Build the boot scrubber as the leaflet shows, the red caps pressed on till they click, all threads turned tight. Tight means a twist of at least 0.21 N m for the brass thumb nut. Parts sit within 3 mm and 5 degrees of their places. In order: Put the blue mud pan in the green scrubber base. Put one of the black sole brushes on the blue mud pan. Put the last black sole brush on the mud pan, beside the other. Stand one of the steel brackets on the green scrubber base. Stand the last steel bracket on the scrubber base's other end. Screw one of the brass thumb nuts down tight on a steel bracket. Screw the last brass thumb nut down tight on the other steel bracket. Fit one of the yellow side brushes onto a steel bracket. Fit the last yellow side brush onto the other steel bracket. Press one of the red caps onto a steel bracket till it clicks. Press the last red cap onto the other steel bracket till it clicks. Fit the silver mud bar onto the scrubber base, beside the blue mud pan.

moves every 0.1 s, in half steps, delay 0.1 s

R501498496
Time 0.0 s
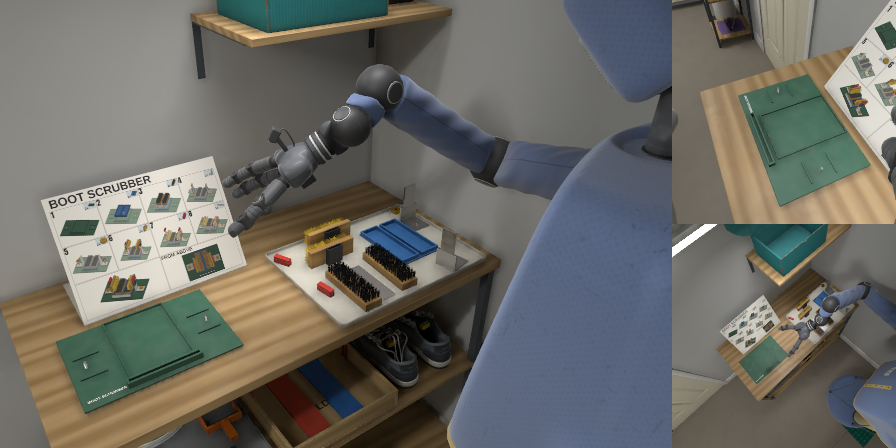C531 R456635496418555483482505598152t500408677i515590678m485590678e598644568

B498504505
B491514518
B482526534
B475537548
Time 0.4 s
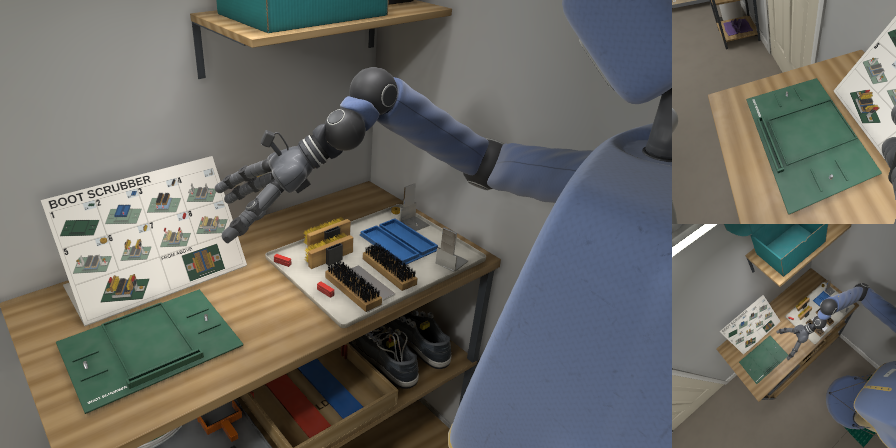C531 R449635483419554478477505597152t500408677i515590678m485590678e586644560

B471544558
B469546561
B470544558
B475537549
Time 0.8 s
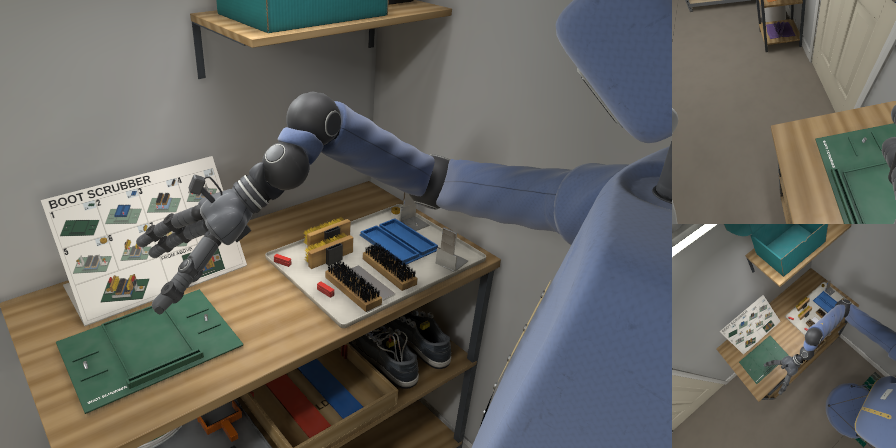C531 R429635431424555465461505592152t500408677i515590678m485590678e552644533

B482527536
B490515519
hold
hold
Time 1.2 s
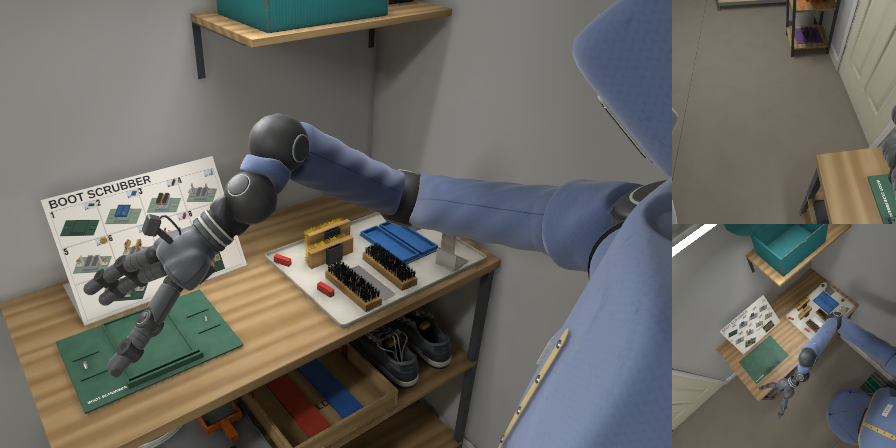C531 R424635411427555460455505589152t500408677i515590678m485590678e540645521

hold
hold
hold
hold
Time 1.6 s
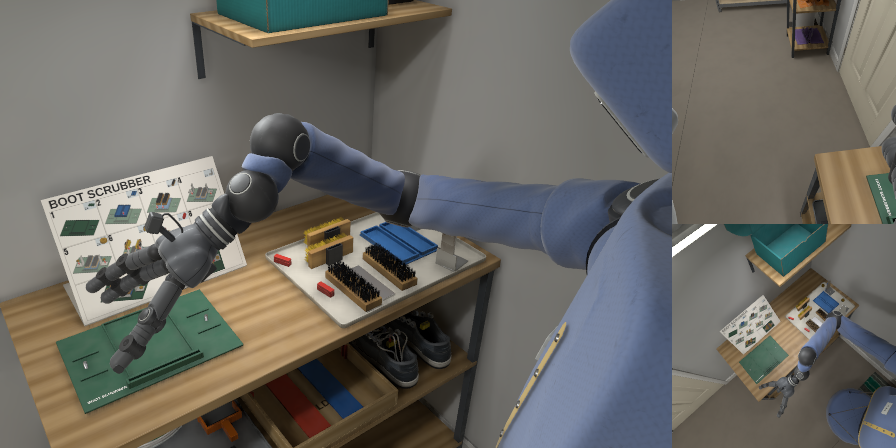C531 R424635412427554460455505589152t500408677i515590678m485590678e540644521

hold
hold
R500496498
R501490496e504496501
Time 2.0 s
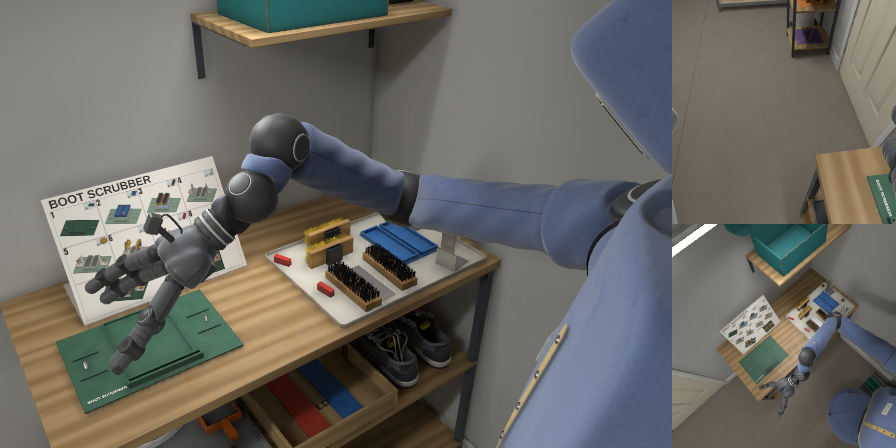C531 R425635412426554460455505589152t500408677i515590678m485590678e540644521

R501478494e504484501
R501466494e506472501
R501458496e506464501
R501448496e504456502
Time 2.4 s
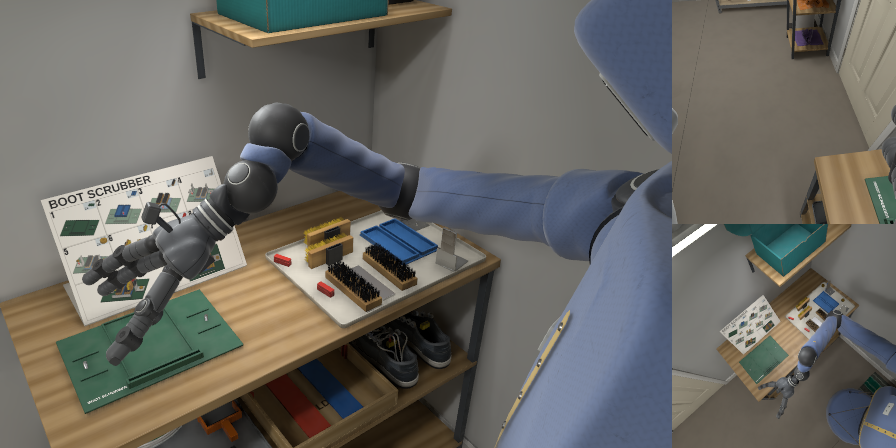C531 R424629412426554460455505589152t500408677i515590678m485590678e540638521

R502442498e501450504
R502452496e504458502
R501456496e504462502
R499458496e504466501
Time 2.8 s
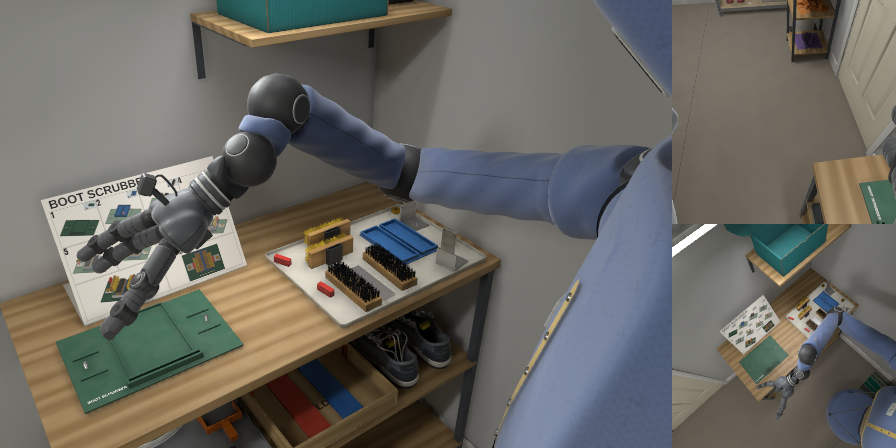C531 R425618412426554460455505589152t500408677i515590678m485590678e539628522

R500460498e506468501
R501458496e508466503
R502456496e506462503
R501458496e506464503
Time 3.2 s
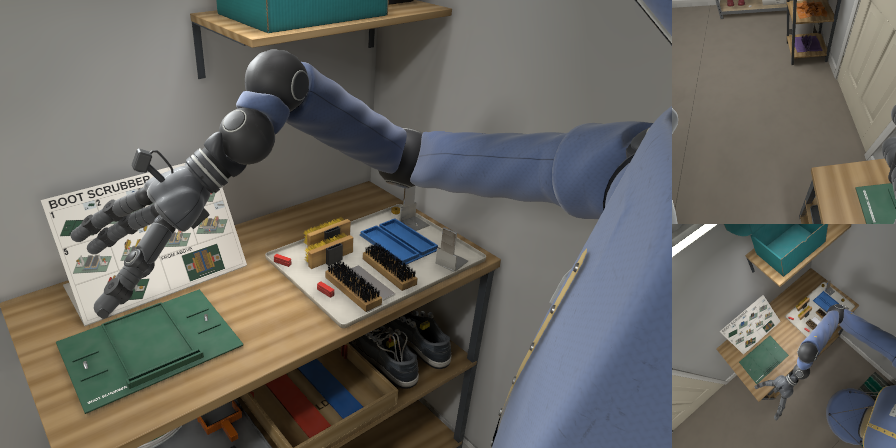C531 R425608412426554460455505589152t500408677i515590678m485590678e539619522

R501460496e506466501
R501456496e506464501
R501454496e506462501
R501456496e508462503
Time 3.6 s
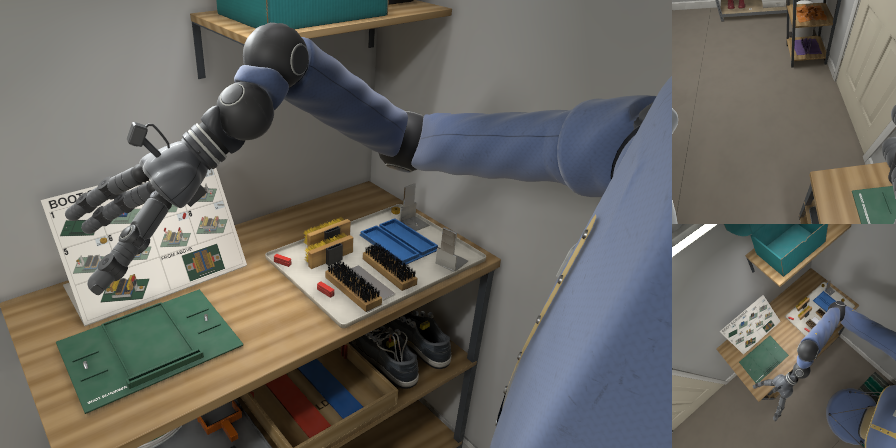C531 R424600412426554460455505589152t500408677i515590678m485590678e539610521

R501456496e508462503
R502458496e508466501
R502466496e510472501
R501478496e510484501
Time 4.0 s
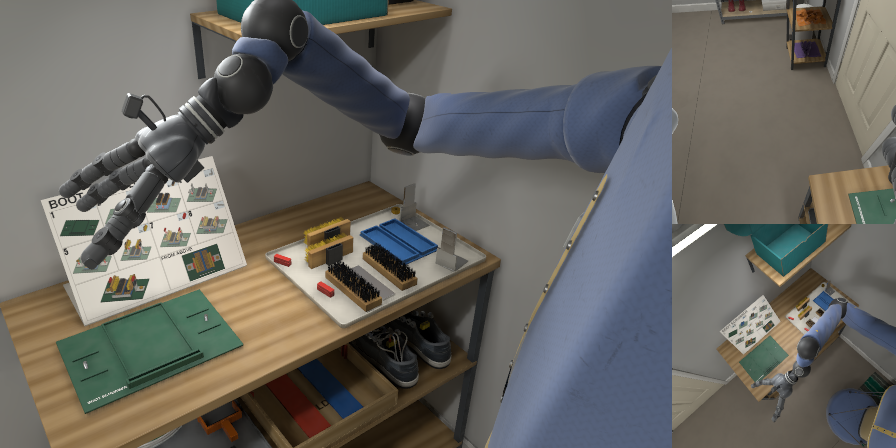C531 R425592412426554460455505589152t500408677i515590678m485590678e540602521

hold
hold
hold
hold
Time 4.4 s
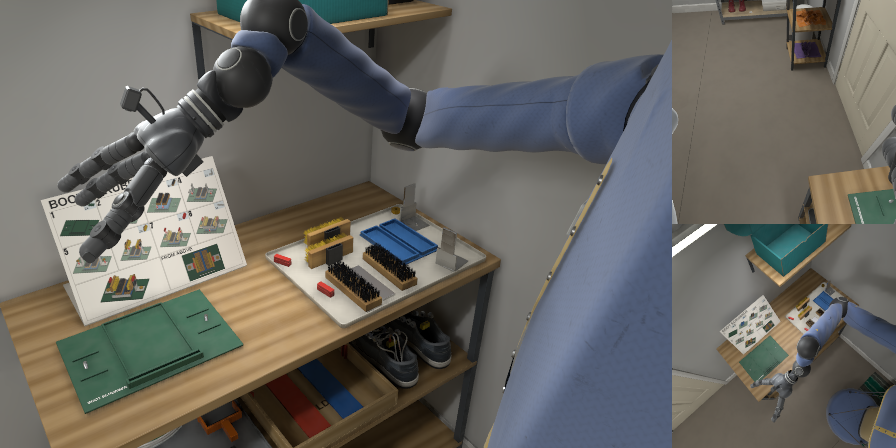C531 R424591412427554460455505589152t500408677i515590678m485590678e540601521

hold
hold
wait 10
R499498496496502499500
R497502496492506499500
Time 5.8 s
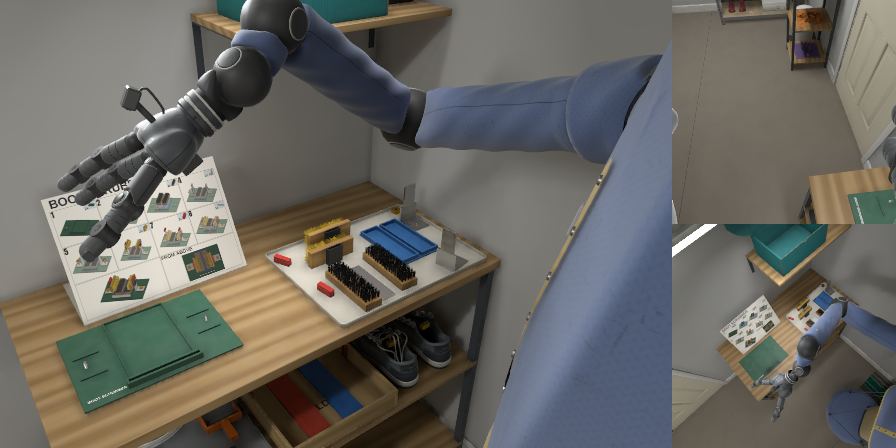C531 R424591412426554459455506589152t500408677i515590678m485590678e540601521

R494504497490508497500
R492506497486510496500
R488508498482514496500
R486510500478516495500e517528496
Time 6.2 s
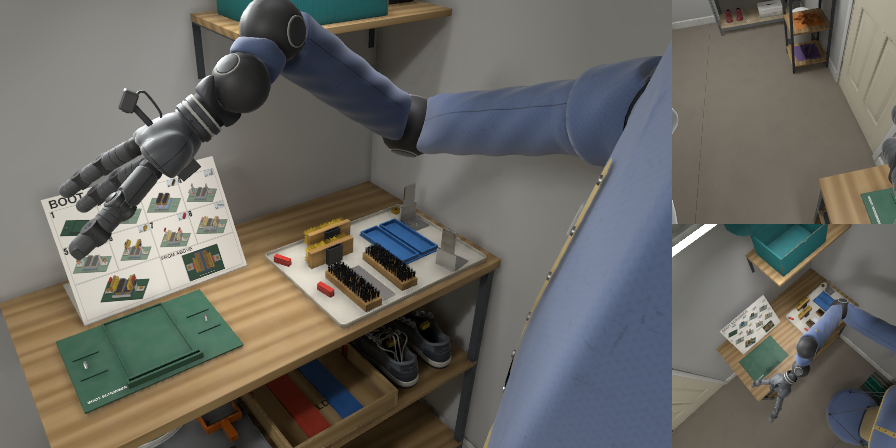C531 R422593412425552460463517591152t500408677i515590678m485590678e541605520

R484512500475518493500e519532496
R484516502471522492500e521540495
R481520506467524492500e523546491
R481522508463526491500e528550489
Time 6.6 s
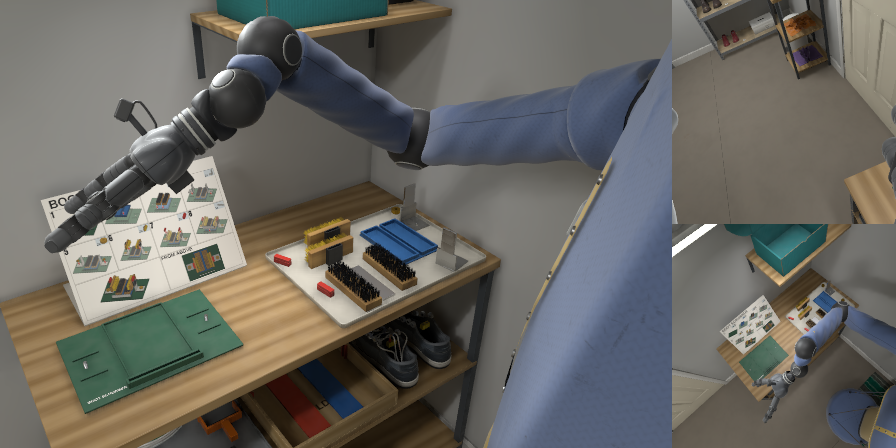C531 R418597414422548461478538590152t500408677i515590678m485590678e544612518

R481524510461528489500e528552487
R480528512459530489500e530554486
R478534515455534488500e532558484
R479538520451536488500e536562482
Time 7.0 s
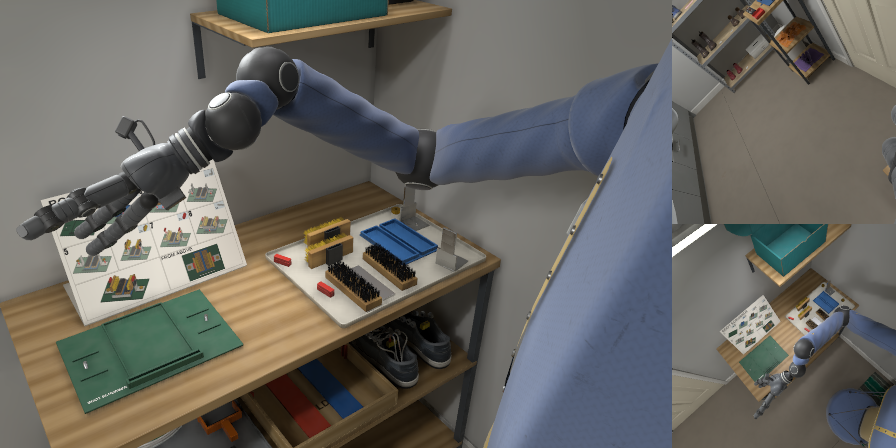C531 R413604418417543465506569572152t500408677i515590678m485590678e549623515

R479542524449538488500e539562479
R481546526447538485500e539562477
R484552528445540485500e541562475
R488560533445544485500e546564474
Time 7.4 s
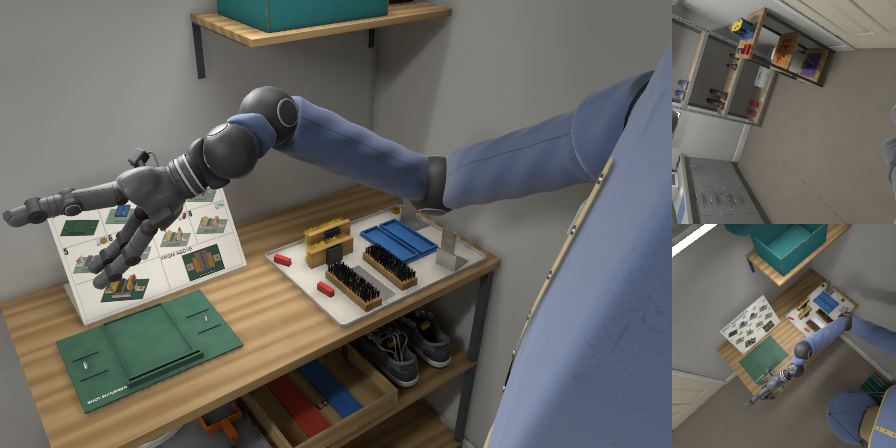C531 R409613424413541471528588539152t500408677i515590678m485590678e556635510

R489564537443544485500e548562472
R493570537441546487500e550562470
R499574540441548487500e550562468
R505582543441550485500e553560466
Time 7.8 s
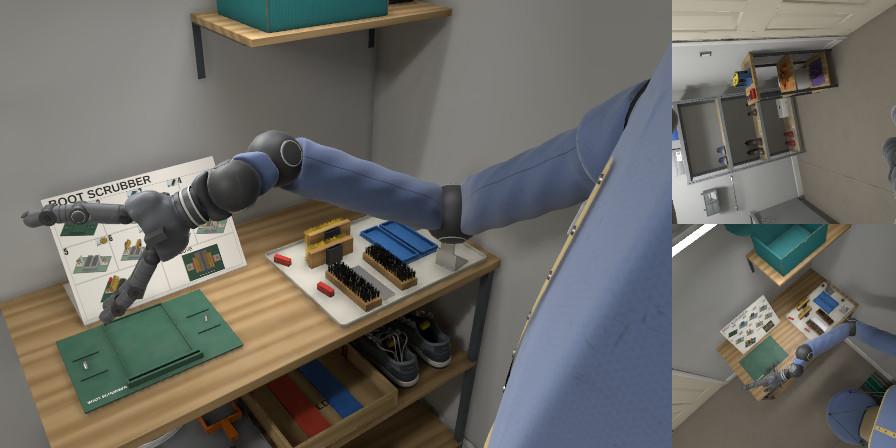C531 R407629433410541483543589487152t500408677i515590678m485590678e566648504

R509586543443550487500e553554466
R513592542443550487500e555552467
R521598543443552487500e555552465
R527598544445552487500e555550463
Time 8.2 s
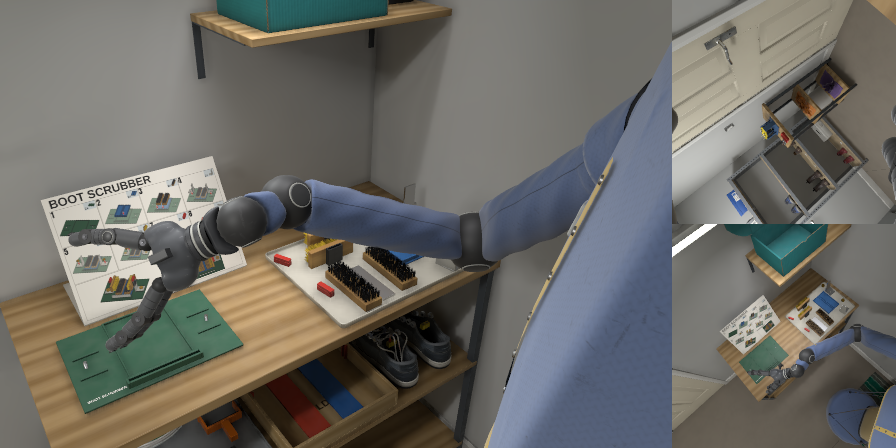C531 R410649444412547497538567436152t500408677i515590678m485590678e577659496

R531596542453552488500e550548456
R527574540480542485500e531548443
R519544529510524483500e504544438
R512518520529508479500e485536440
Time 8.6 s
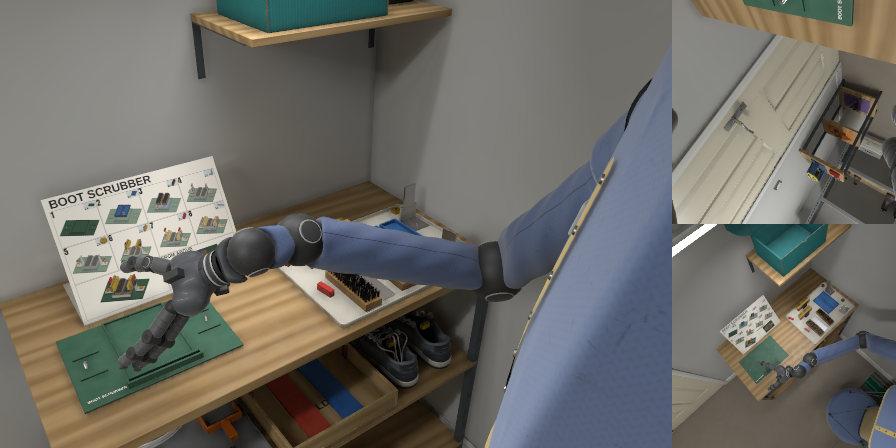C531 R415665453418556513522551417152t500408677i515590678m485590678e584670485

R512510514531502478500e481530443
R517508512527500477500e482524447
R521512509525498475500e482522449
R521510507521496474500e482518453
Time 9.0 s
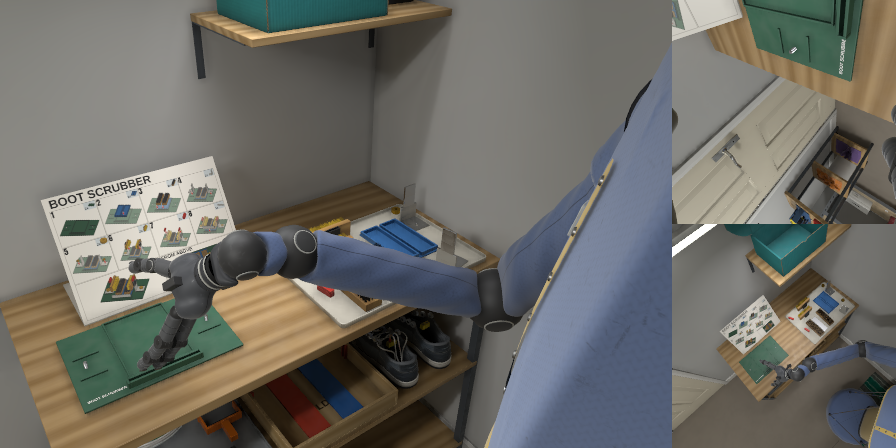C531 R419669458429565525531561427152t500408677i515590678m485590678e581676472

R526512505517498474500e482518451
R531506508511506475500e484516452
R535498512496520481500e482516453
R536486517485534490500
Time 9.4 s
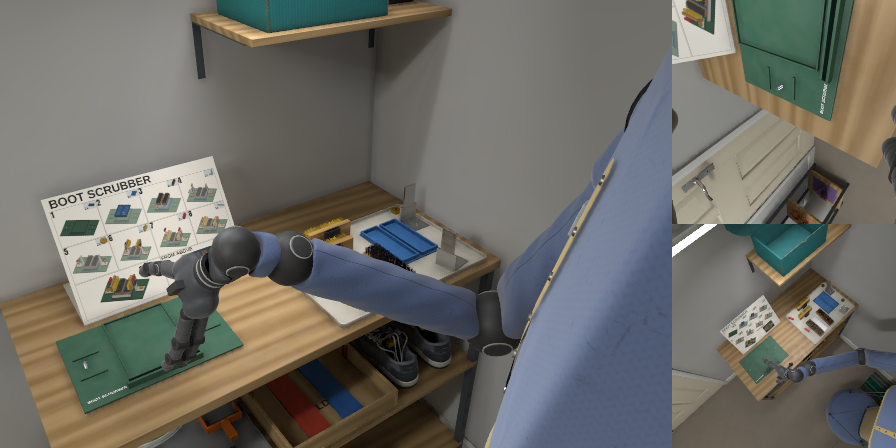C531 R427672460442575531538558428152t500408677i515590678m485590678e578681461

R535480523480540497500
R532482518478540499500
R529484514480536499500e484506470
R525484509484532500500e485504474
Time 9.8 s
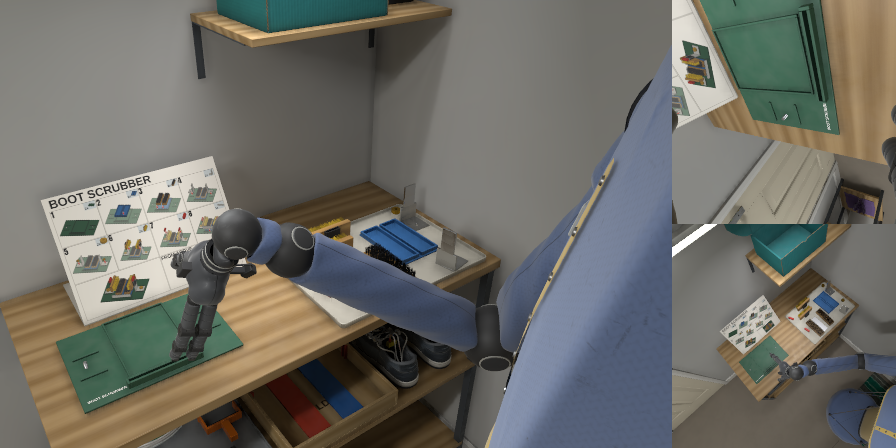C531 R434670465452581533515545412152t500408677i515590678m485590678e576683454

R524488505486528498500e488502482
R520490504488522498500e491500491
R514492502492516499500e493500491
R510494501496510499500
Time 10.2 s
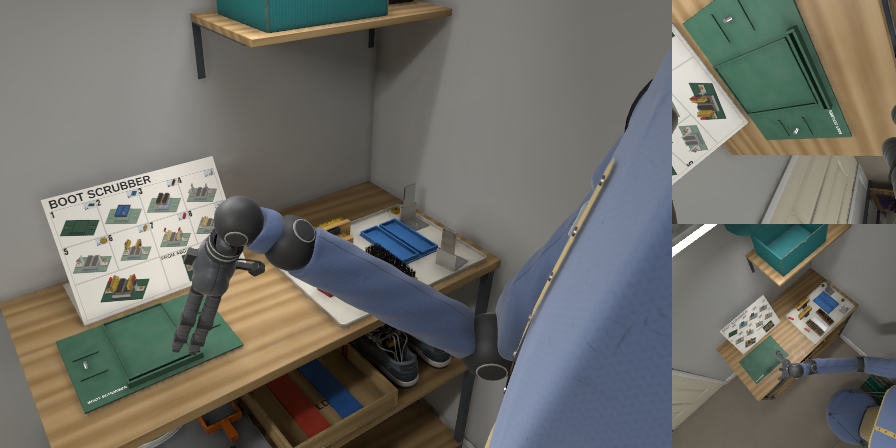C531 R438668467458585532500536407152t500408677i515590678m485590678e575683451

R506496499498506500500
hold
hold
hold
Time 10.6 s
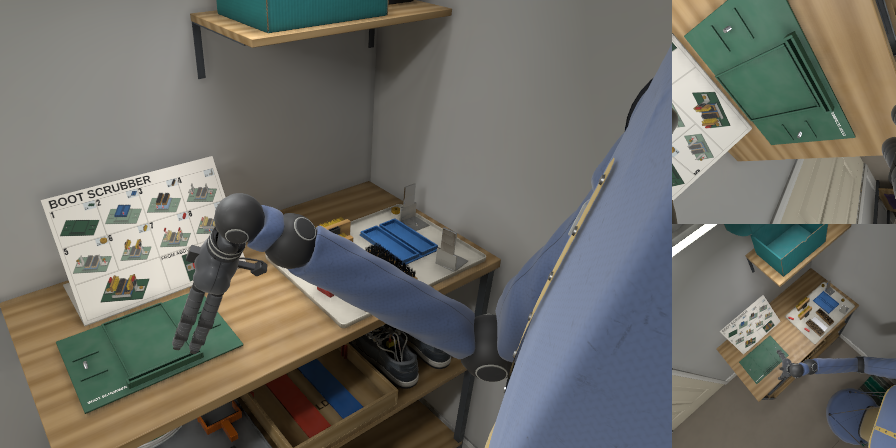C531 R439668467459585533498535406152t500408677i515590678m485590678e575683451

hold
hold
R499494494
hold
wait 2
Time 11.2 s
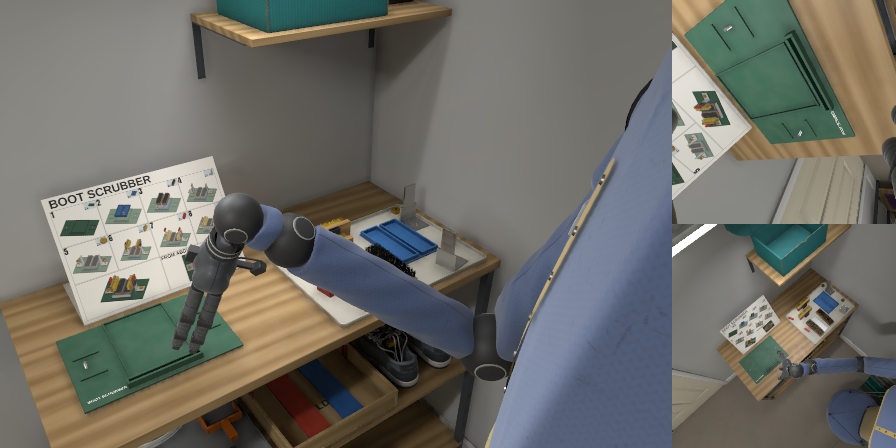C531 R439668466459585533498535406152t500408677i515590678m485590678e575683451

R513478510500502502500t500507500i500494500m500494500
R525464525499506504500t500512500i500488500m500488500
R544474548499510506500t500511500i500489500m500489500
R562496568501514508500t500509499i500490499m500490499
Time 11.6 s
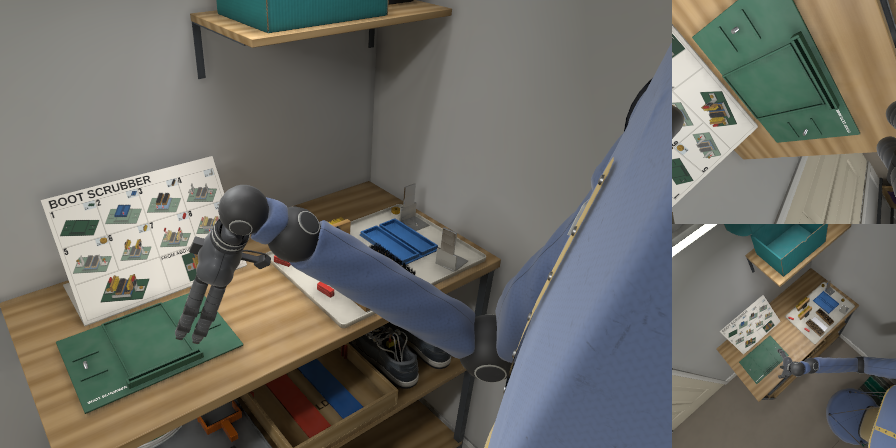C531 R442663471458584533494534406141t500417677i515581679m485581679e577684451

R571508579501518510500t500507500i500489500m500489500
R570512581502518512500t500506500i500489500m500489500
R569514579502516512500t500506500i500488500m500488500
R569512579503516510500t500506500i500489500m500489500
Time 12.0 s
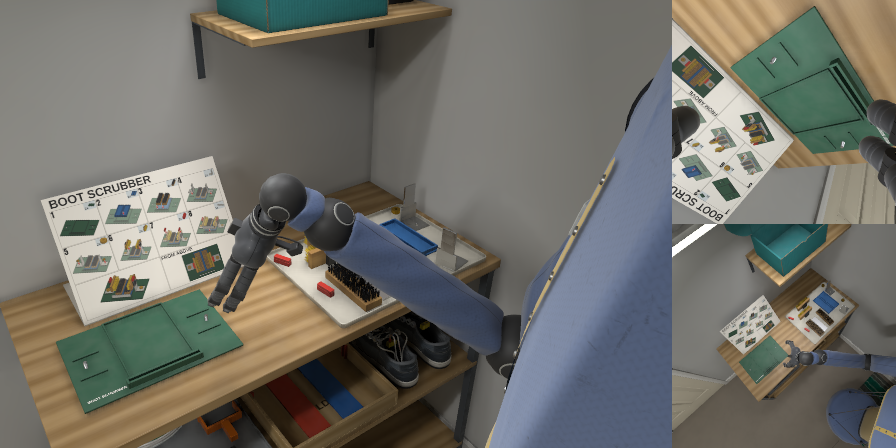C531 R457665488455581539480533408119t500426677i515568678m485568678e595686455

R569514579503518510500t500507500i500489500m500489500
R569514579503518510500t500508500i500488500m500488500
R571516579503518508500t500509500i500488500m500488500
R571516579501516506500t500509500i500488497m500488497
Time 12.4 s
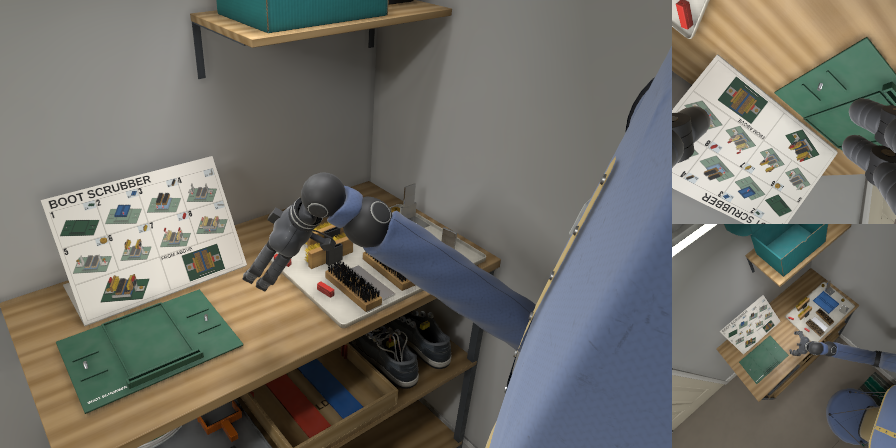C531 R472669506455577545467532411096t500435677i515554678m485554678e612687456

R569516579499516504500t500509500i500488491m500488491
R565518577499518504500t500509500i500487485m500487485
R566520581498518502500t500509499i500489485m500489485
R569522579494518499500t500511494i500490490m500490490
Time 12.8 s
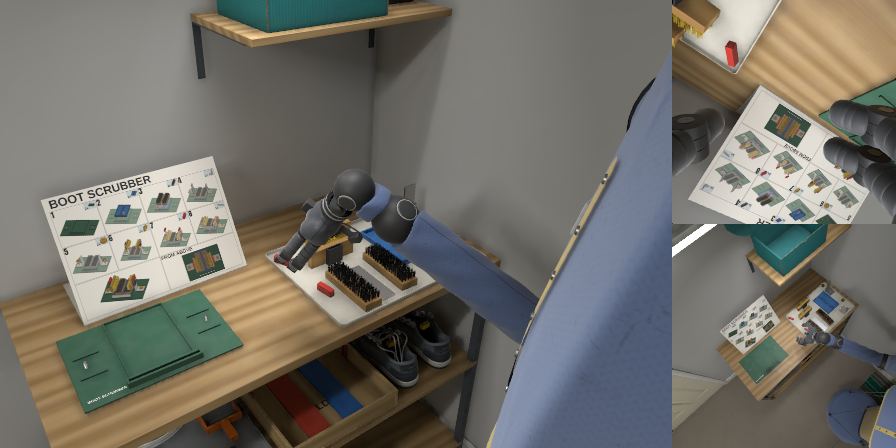C531 R487673524458576549455530416068t500446677i515537667m485537667e617690446

R567524577492518497500t500512489i500490496m500490496
R565522579493518495500t500512485i500494499m500494499
R564526581489518493500t500512487i500495500m500495500e465502494
R566526581487518492500t500510492i500496500m500496500
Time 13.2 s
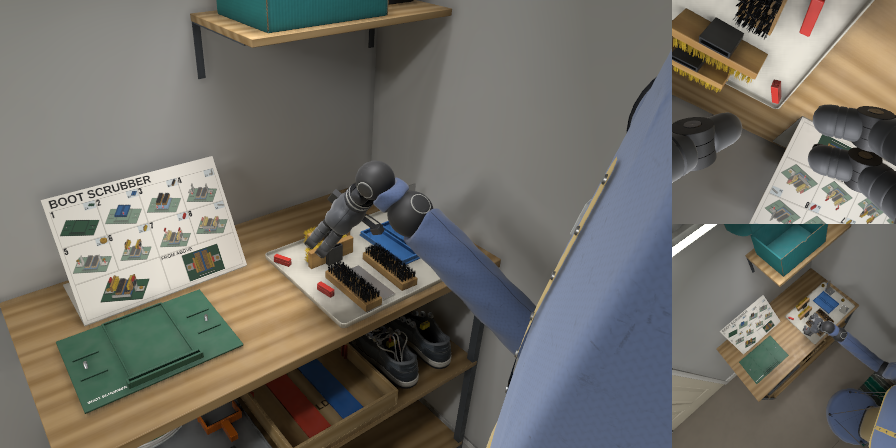C531 R502679542465580548446525420042t500462664i515527660m485527660e608692436

R563528578483518490500t500507497i500497500m500497500
R563528578481518490500t500505499
R565530579477516487500t500505500
R563532578475516487500
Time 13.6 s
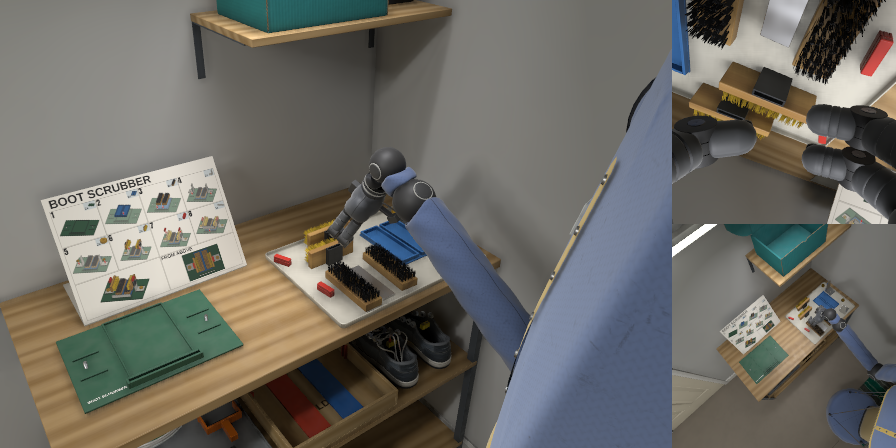C531 R516687560475588540437517424030t500471658i515524660m485524660e595691439

R560532580475516487500t500506499i500497499m500497499
R562532580475516487500t500501500i500499500m500499500
R565532579473516489500t500503499i500496499m500496499
R565532579473516491500t500499501i500501501m500501501
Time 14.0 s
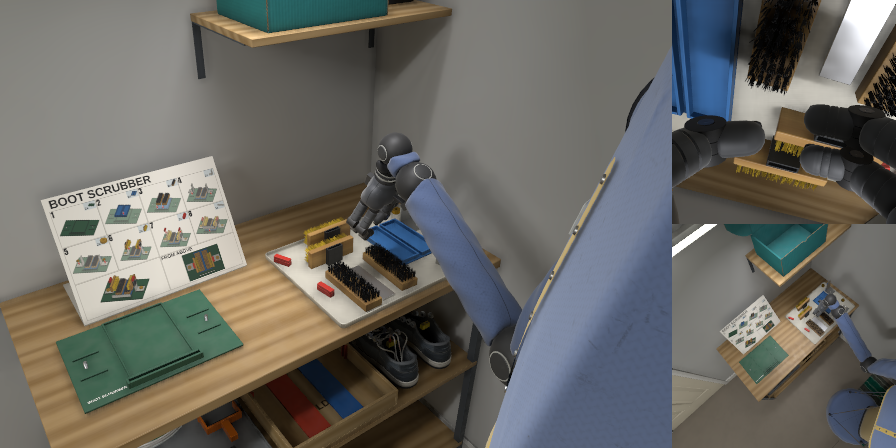C531 R530695577487596524430509429024t500476658i515522660m485522660e588685455

R561530576475516491500
R559528572477516491500
R553528563479514491500
R544528552483510494500i500501500m500501500
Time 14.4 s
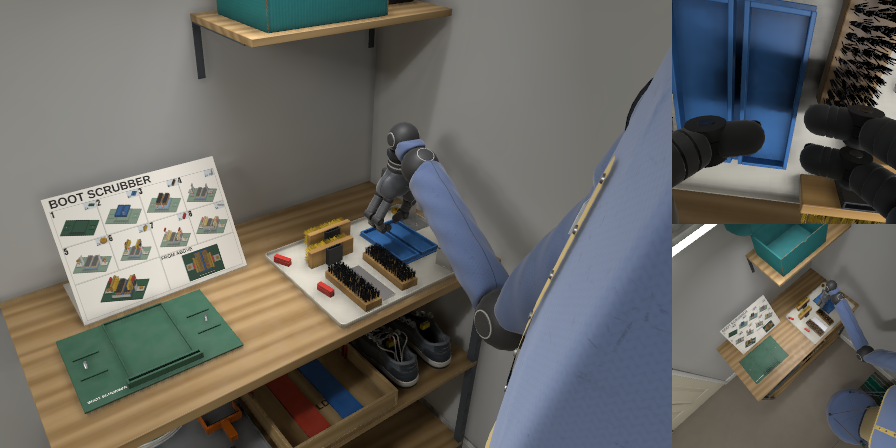C531 R543703593495600506423500437025t500475659i515523660m485523660e586677473

R532530536488508497500
R520528521494506497500
R509516507498502498500
hold
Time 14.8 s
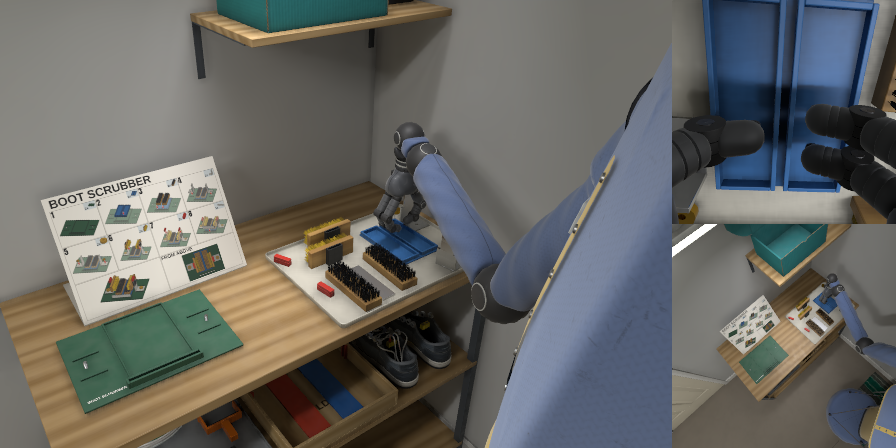C531 R549710601497600498419497441026t500475659i515523660m485523660e587674480

hold
hold
hold
hold
